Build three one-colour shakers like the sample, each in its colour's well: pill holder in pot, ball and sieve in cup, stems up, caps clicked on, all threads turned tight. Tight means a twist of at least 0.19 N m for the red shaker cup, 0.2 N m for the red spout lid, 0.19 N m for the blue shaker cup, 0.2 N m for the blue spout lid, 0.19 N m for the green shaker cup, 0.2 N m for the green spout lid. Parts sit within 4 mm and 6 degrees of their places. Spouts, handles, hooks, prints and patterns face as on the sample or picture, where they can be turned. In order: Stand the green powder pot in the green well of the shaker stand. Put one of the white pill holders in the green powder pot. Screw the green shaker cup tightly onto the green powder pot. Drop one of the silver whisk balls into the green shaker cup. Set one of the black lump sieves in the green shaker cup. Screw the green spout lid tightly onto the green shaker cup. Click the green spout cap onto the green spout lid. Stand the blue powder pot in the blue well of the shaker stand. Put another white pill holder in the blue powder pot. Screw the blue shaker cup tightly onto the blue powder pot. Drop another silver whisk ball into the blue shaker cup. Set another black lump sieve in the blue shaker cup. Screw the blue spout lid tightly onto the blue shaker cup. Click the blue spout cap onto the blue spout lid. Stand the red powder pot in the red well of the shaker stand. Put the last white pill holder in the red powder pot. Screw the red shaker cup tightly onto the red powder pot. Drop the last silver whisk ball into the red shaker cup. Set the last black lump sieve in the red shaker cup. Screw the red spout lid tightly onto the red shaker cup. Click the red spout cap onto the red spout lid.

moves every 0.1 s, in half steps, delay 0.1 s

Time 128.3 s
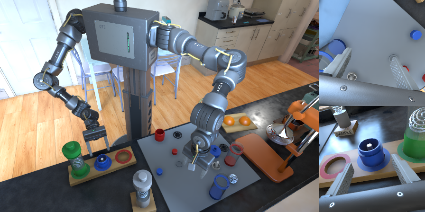C541 R437698380542535416411500455073e353648456 L551673346499600500425499567075e572580398

L599492478499494497500
L589496480498494499500
L571498485500494500500
L553500490501494498500
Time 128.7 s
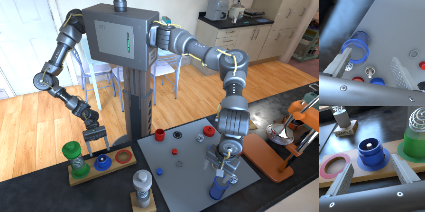C541 R437698380542535416411500455073e353648456 L570672341499600500423499563075e573581398

L535502492499494497500
L520504496
hold
hold
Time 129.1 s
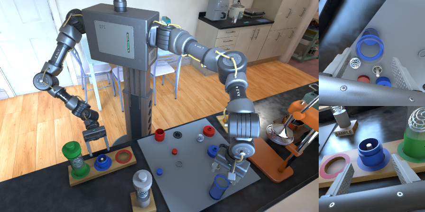C541 R437698380542535416411500455073e353648456 L575673340500600500421500561075e572582398

hold
R509506486498498499500 L502504496
R516512470 L503512493
R525516456500498500500 L503526493
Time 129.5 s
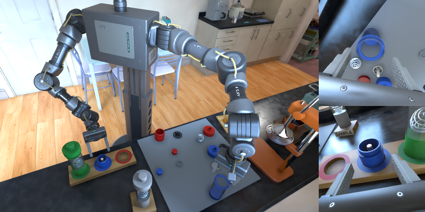C541 R439699377543534416411500454073e356648455 L575674340500600500421500561075e571583397

R526516450 L504536497
R522512457 L500532500
R515506472 L499522502
R506500487 L499510502
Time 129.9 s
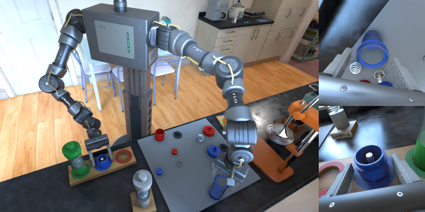C541 R444702368543534416411500454073e363648451 L576681339500600500421500561075e570587396

hold
hold
R500500500500500500475 L500498500500500500479
hold
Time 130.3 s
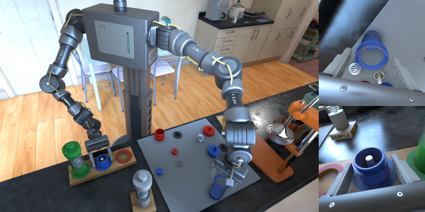C541 R443702367543534416411500454073e364648451 L576681339500600500421500561075e570587396

hold
hold
hold
hold
L499498502500500500493
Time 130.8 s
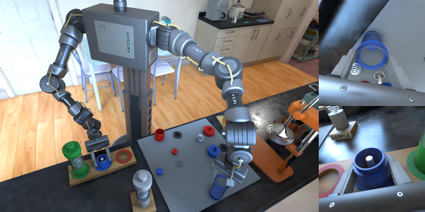C541 R444702367543534416411500454056e364648451 L576681339500600500421500561060e570587396

R500500500500500500490 L497488501500500500504
L493476501
L471470506500496500500e510474507
L446470512500494500500e513474510
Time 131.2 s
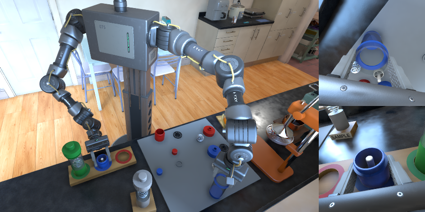C541 R444702367543534416411500454056e364648451 L573677340500600500420500560060e571584397

L421474518500494500500e511478510
L399476521501494503500
L391478524502494501500
L390480523500494500500
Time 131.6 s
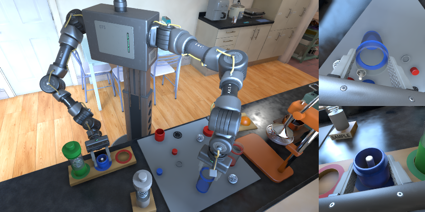C541 R444702367543534416411500454056e364648451 L554672344500600500418500557060e572580398

L387482524500494500500
L389484525502494501500e473490478
L389484525502494501500e462482473
L387484524501494503500e452472471
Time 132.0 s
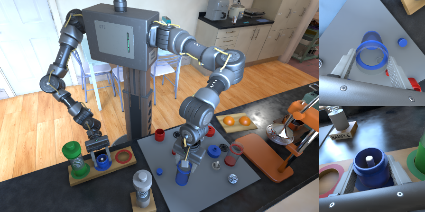C541 R444702367543534416411500454056e364648451 L530668349501600500415501553060e566578393

L387486524500494500500
L389486525500494500500
L387488524502494501500e434486467
L390488523502494501500e420474467
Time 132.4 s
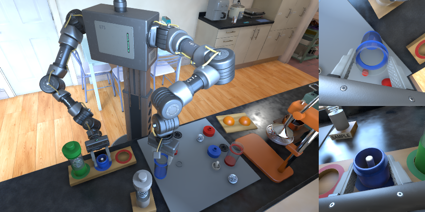C541 R444702367543534417411500454056e364648451 L506666355500600500413500549060e553575386

L390488523500494500500e417478470
L390490523500494500500
L390490523499494502500
L391490524499494502500
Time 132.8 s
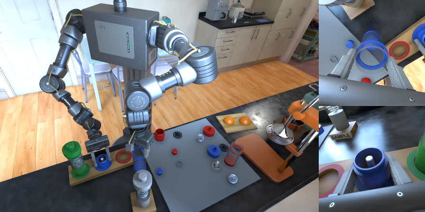C541 R444702367543534417411500454056e364648451 L483664360500600500411500545060e535572381

L390490523500494500500
L387492524500494500500e399496488
L391494524500494500500e399496494
L397496522500494500500e408500499
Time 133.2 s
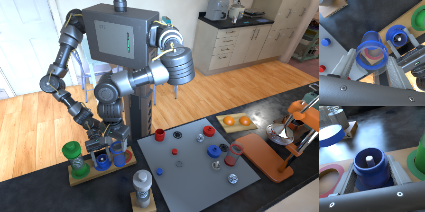C541 R444702367543534417411500454056e364648451 L459662365500600500409500541060e514572378

L414498519500494500500e424504502
L433500515499494502500e436504505
L454502509499494502500
L471504506499494502500
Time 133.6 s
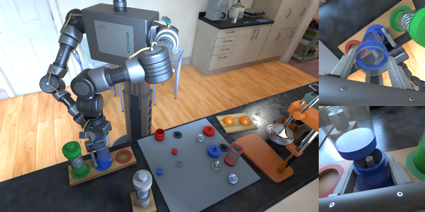C541 R444702367543534416411500454056e364648451 L444662369500600500407500536060e500573379

L486504502500496500500
hold
hold
L502498501
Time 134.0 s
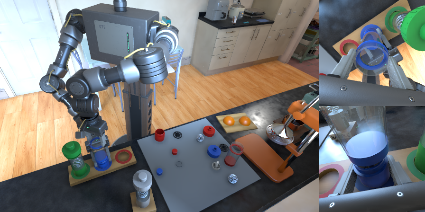C541 R444702367543534417411500454056e364648451 L442663369500600500406500535060e498573379

L502500501500498500500
L503506504500492500500
L505512504500486500500
L503512504500488500500
L502508501
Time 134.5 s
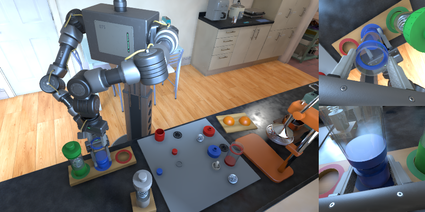C541 R444702367543534416411500454056e364648451 L442665370500600500404500528060e499575379

L500508500
L500508500
L499506502
hold
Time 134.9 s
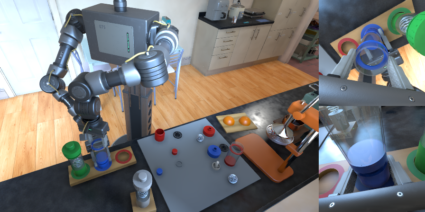C541 R444702367543534417411500454056e364648451 L443667370500600500404500527060e498576379

hold
hold
L500504500
L500508500500506500500
L500506500500530500500
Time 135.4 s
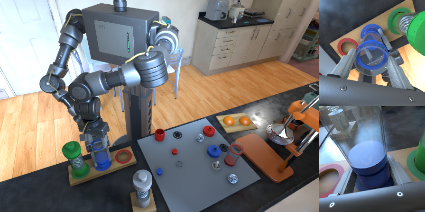C541 R444702367543534417411500454056e364648451 L442667370500600500404500528060e498577379

L500502500500560500500
L502502501500586500500e499482502
L502502501500600500500
L499502502500606500500e494474504
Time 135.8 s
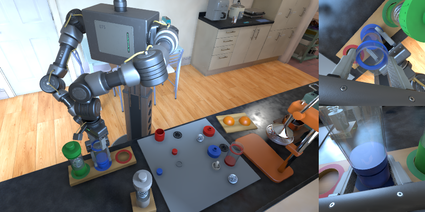C541 R444702367543534416411500454056e364648450 L443668370500600500428500569060e498574380

L499502502500604500500
L501502503502606501500
L502502501502606501500e491478505
L502502501502606501500
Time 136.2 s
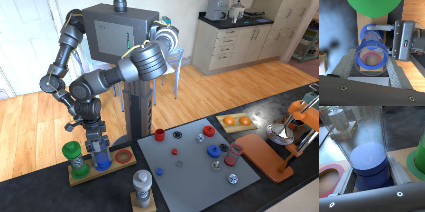C541 R444702367543534416411500454056e364648450 L442668370500600499497501600060e496569381

L501502503502604501500
L501502503502606501500e488476507
L501502503503608499500e494488504
L501502503503608499500
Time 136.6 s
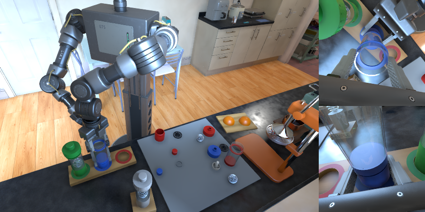C541 R444702367543534416411500454056e364648451 L442668370500600499568501573060e494565382

L502502501503606499500e503502499
L504502502502604501500
L504502502503606499500e501508498
L502502501501606498500
